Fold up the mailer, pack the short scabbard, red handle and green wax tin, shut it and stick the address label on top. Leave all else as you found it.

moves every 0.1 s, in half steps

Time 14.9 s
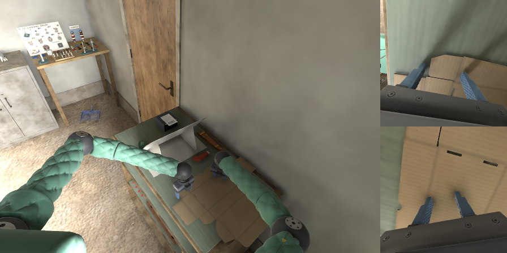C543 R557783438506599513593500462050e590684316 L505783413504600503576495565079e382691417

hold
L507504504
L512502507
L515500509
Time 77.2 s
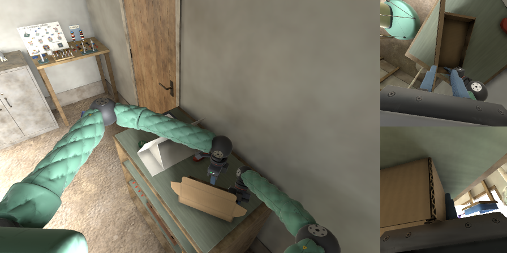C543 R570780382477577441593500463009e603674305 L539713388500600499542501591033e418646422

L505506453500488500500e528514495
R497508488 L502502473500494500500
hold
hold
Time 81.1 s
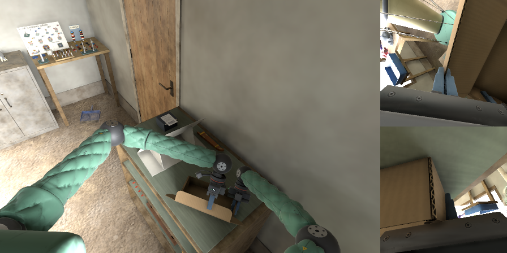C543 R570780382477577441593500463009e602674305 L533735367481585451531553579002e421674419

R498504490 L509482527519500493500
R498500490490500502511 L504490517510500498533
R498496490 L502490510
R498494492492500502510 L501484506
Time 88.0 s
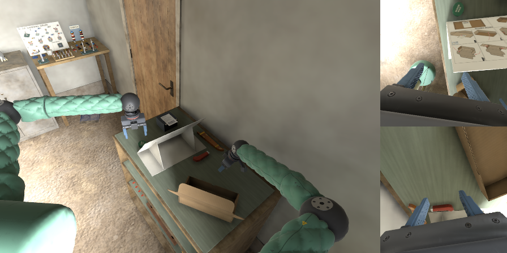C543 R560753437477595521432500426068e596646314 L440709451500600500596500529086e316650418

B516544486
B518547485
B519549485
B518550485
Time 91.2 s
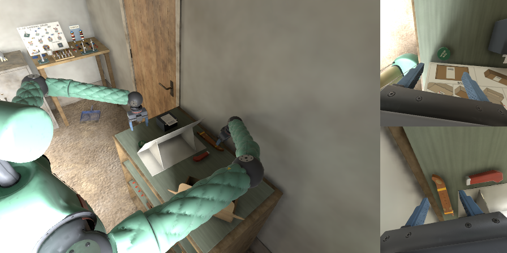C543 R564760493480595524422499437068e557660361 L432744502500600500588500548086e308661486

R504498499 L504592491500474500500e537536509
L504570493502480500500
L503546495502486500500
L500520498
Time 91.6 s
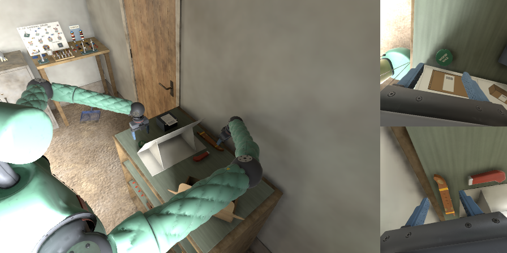C543 R564760493480595524422500437068e557661361 L432760501500600500579500561086e311667487

L499506496500498500500
hold
hold
L501494498
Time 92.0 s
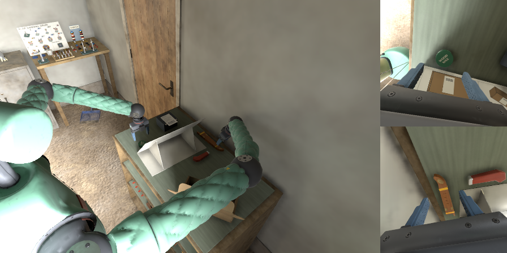C543 R564760494480595524422500437068e557661361 L432761500500600500579500562086e312667487

hold
hold
L500494500
hold
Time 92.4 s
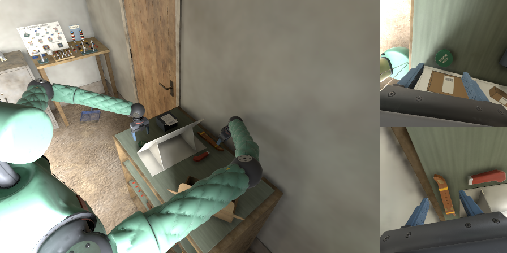C543 R564760494480595524422500437068e557661361 L432761501500600500579500562086e312667487

hold
hold
R490504509500500500495
R479516524500500500492
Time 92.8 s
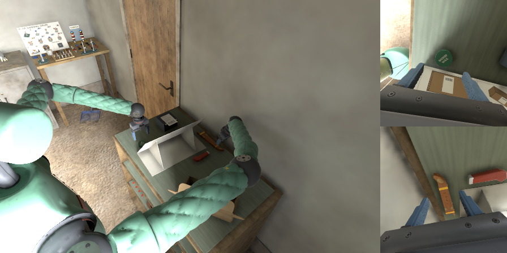C543 R563762495480595524423500437065e556662362 L432761501500600500579500562086e312667487

R467528541
R459536553500500500496 L500498498
R452542557e401568590
R454540555501498498495e392566590
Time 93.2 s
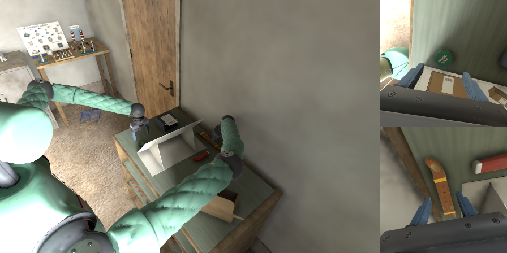C543 R554770507480595523423499436051e544670374 L432761501500600500579500562086e312667487

R460538547e385572588
R467542533
R481540513
R491534498500500500500
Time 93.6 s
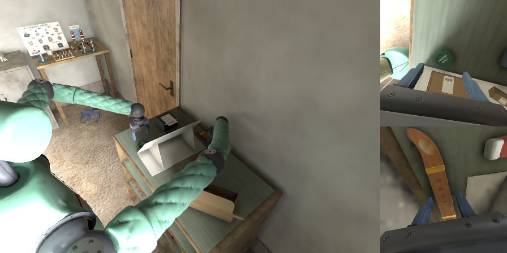C543 R549780514480595523423500436051e530680384 L432761501500600500579500562086e312667487

R500516492
R496502491502500500497
R498492490501500498497
hold
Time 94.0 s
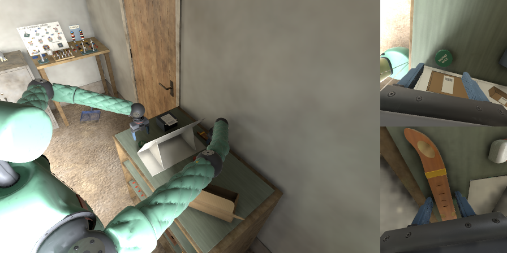C543 R549782514480595523423500436048e528683385 L432761501500600500579500562086e312667487

hold
R496492493500500500493
hold
R496494493500500500493
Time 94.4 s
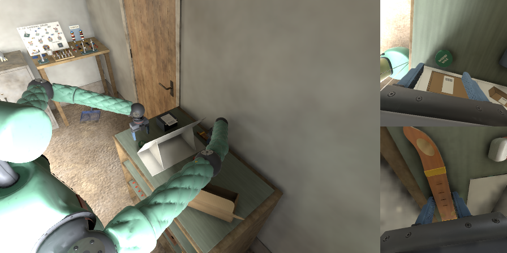C543 R549782515480595523423499436035e527683386 L432761501500600500579500562086e312667487

hold
R497492488502500500493
hold
R500492490500500500493
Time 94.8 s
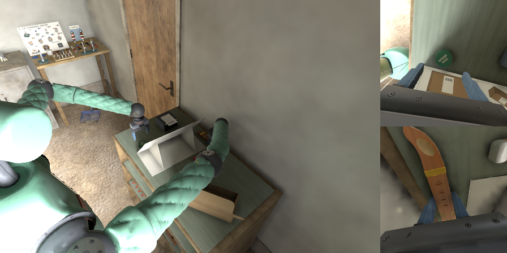C543 R549782514480595523423500436035e528683385 L432761501500600500579500562086e312667487

hold
hold
hold
hold
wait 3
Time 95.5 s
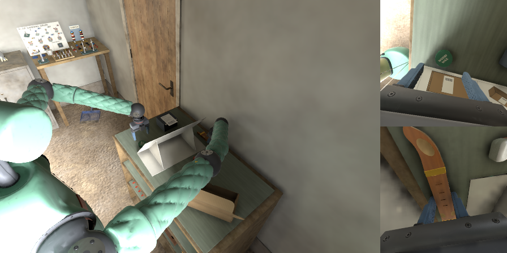C543 R549782515479595523424499436035e526683386 L432761501500600500579500562086e312667487

hold
R496492491
hold
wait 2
R498474490
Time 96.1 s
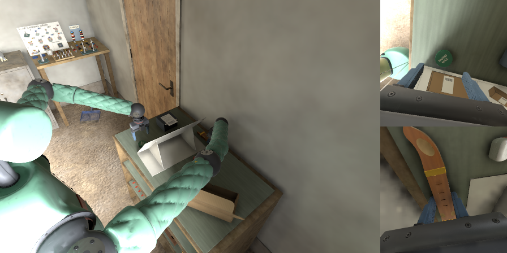C543 R549782515479595523424499436035e526683386 L432761501500600500579500562086e312667487

R498456490
R501434485
R496426474502498500500e527458491
R497434447502494500500
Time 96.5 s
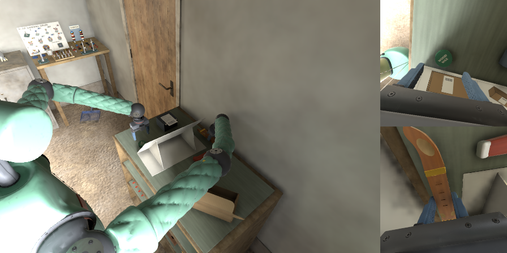C543 R549771512480595524424500436035e537673380 L432761501500600500579500562086e312667487

R494454417500488500500
R492476399500486500500
R490484393500486500500e560480432
R491490389499486502500e552480436
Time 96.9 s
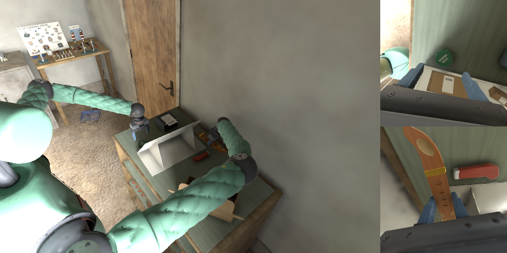C543 R547765496479595523429501430035e556661362 L432761501500600500579500562086e312667487

R492490393499486502500e545488440
R490492391498484500500e542494436
R491490389500484500500e541492432
R489490389499484502500e535492434
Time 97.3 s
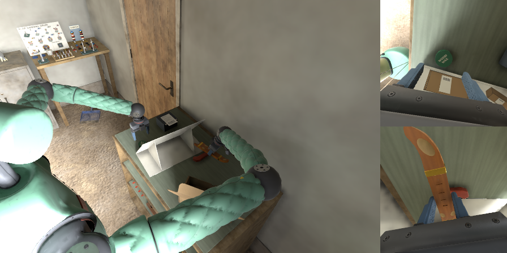C543 R545764470476595520438501422035e568654344 L432761501500600500579500562086e312667487

R492488391498486500500e531490435
R491490389498486500500e529496435
R491492389500486500500e528496429
R492490391500486502500e526496428
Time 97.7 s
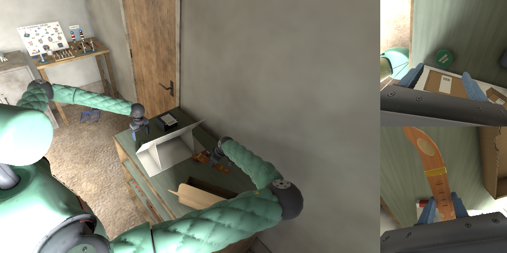C543 R544762447475595517446501416035e576649326 L432761501500600500579500562086e312668487

R492490393499484502500e522496431
R491494389498484500500e519500427
R492490391500486500500e517500428
R492490391500486500500e515498424
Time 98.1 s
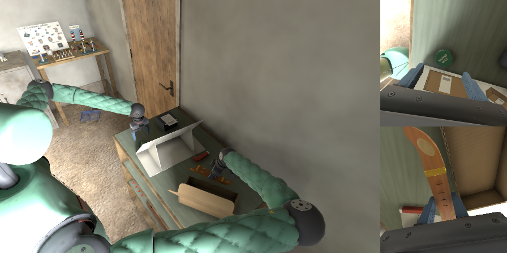C543 R542760425473595514455501411035e581646308 L432761501500600500579500562086e312667487

R491492397498486500500e511500434
R493494419498490500500e507506451
R497492447500494500500e503504470
R499498469500496500500e501506494
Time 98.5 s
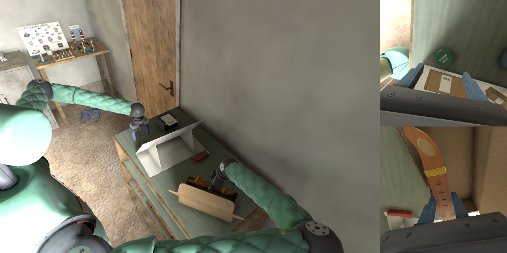C543 R541759409472595512461501408035e583644294 L432760501500600500579500562086e312667487

hold
hold
hold
hold
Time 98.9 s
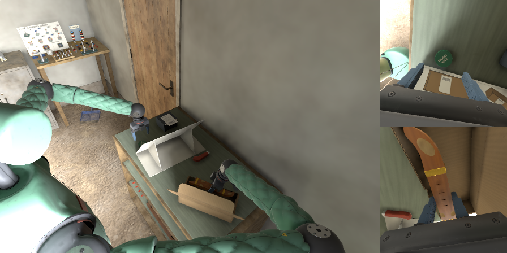C543 R541760407472595512463500407035e583644293 L432761501500600500579500562086e312667487

hold
R499512496500500500490
R499532496
R501556498
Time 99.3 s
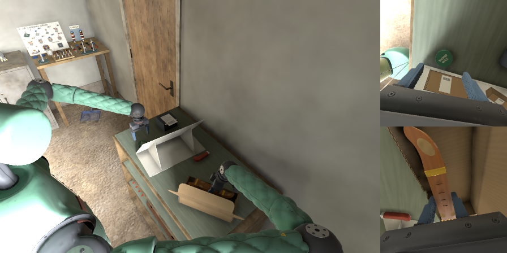C543 R541763407472595511463500407035e583646294 L432761501500600500579500562086e312667487

R503570497e496546534
R501572496e496544534
R501558496502502500500e495540530
R499540496e495534524
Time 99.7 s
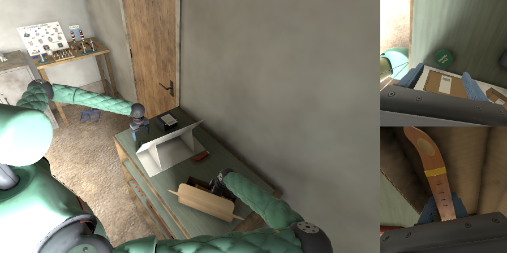C543 R541778407471595511462500407035e583654298 L432761501500600500579500562086e312668487

R500524498500500500510e495522524
R499516494
hold
hold
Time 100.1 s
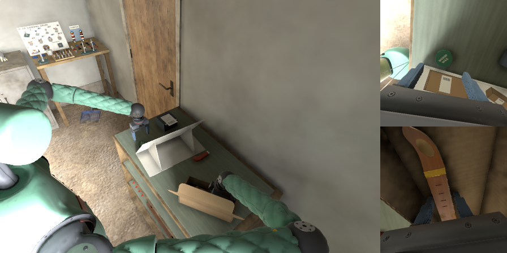C543 R541782407471595511462500407045e582656300 L432761501500600500579500562086e312667487

hold
hold
hold
R499480496
R499460496
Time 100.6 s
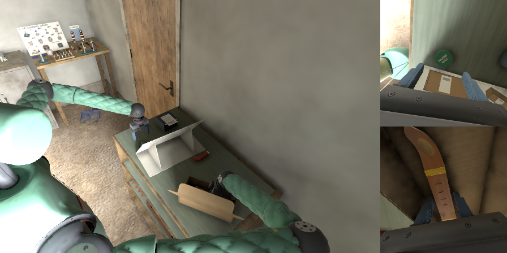C543 R541781407471595511462500407045e582655299 L432761501500600500579500562086e312667487

R500436498e502476491
R500420500500500500505e502464493
R499410506500496498500e500462502
R497408513499490496514e497464511
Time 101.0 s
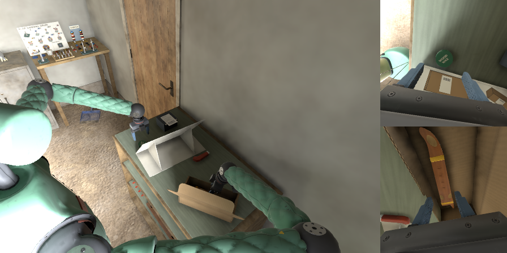C543 R541762408472595511464500407058e583647295 L432760501500600500579500562086e312667487

R495406530499480494500e495458532 Le514502505
R492418543498474492505e491468556
R490426568498470490500e485466584
R484456580498468490500e480484604
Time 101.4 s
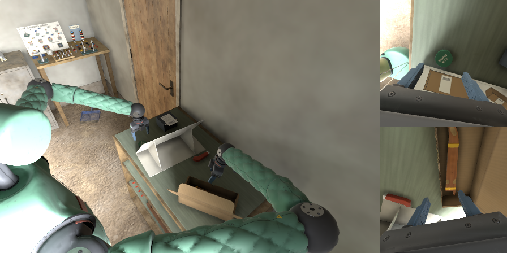C543 R539748417476597506480501402064e581637304 L432761501500600500579500562086e312667487

R484470594499466488500e473494618
R486482596501466487500e469500617
R484490596502468489500e464512616
R485494598502468489503e459514617
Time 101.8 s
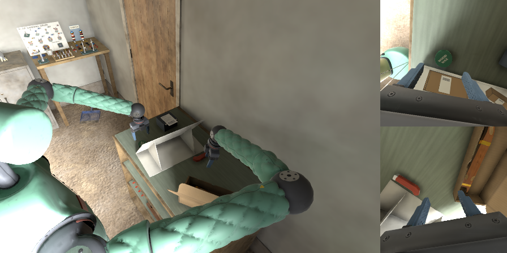C543 R536743441484599500508501400064e575635326 L432761501500600500579500562086e312667487

R486502594502470489500e454524616
R486508596503468489500e451528611
R486520596503466487500e444536615
R487532590503466487500e442542607
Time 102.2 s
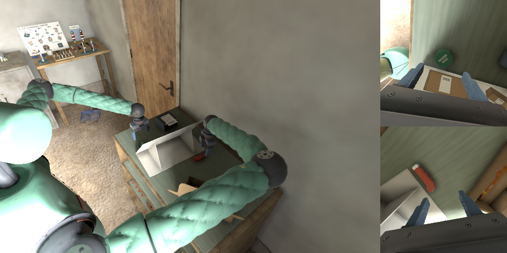C543 R533746460491600498529500404067e566638347 L432761501500600500579500562086e312667487

R488552579505468488500e443554596
R494564561506472490500
R497558538504478493500
R499538523504484493500
